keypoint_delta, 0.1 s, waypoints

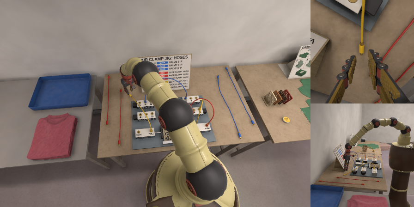R -211 1017 723, -8 99 10, -79 0 -61, 29. Base. Camera 1108, 0 86 51, 100 0 0

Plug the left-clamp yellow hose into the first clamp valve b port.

R496519507515503480513503482 B500500500
